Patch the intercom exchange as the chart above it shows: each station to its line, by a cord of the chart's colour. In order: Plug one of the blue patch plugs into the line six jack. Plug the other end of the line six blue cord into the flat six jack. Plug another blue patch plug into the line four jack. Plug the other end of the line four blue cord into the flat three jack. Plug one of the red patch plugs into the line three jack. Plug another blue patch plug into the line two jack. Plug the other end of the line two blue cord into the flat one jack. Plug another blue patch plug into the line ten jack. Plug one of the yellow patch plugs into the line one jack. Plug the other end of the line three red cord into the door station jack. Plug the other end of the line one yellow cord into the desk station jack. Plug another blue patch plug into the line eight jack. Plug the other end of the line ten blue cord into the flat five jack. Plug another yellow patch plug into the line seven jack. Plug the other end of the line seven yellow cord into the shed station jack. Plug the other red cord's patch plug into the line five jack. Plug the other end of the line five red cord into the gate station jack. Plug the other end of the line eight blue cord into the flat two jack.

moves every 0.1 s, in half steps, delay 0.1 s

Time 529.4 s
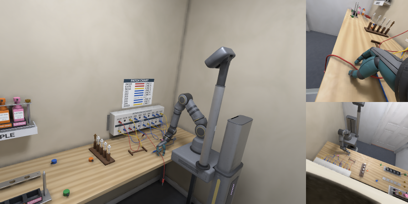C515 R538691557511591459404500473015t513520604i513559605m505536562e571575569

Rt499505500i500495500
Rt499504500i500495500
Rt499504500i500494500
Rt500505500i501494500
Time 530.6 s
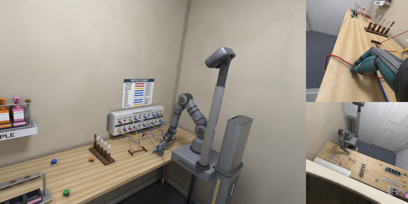C515 R538691557512591459404500473000t514532605i514544606m505537562e571575569

Rt500513495i502488495m500500498
Rt501519492i503482492m500500497
Rt500519492i502482492
Rm500500497
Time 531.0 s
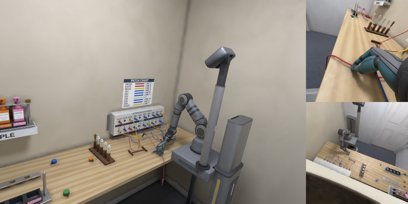C515 R538691557512591459404500473000t514535605i515542605m505537561e571575569

Rt501517493
Rm500500497
hold
Rm500500497
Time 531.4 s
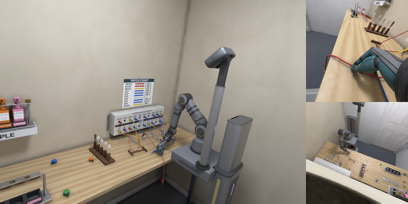C515 R538691557511591459404500473000t514535605i515542605m505537558e571575569

hold
Rm500500498
Rm500501498
hold
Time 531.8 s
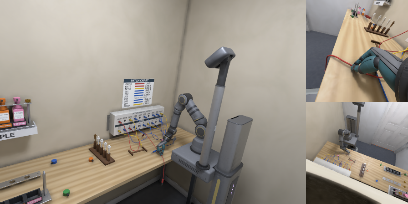C515 R538691557511591459404500473000t514535605i515542605m505537555e571575569

hold
hold
R501496501
R501490501
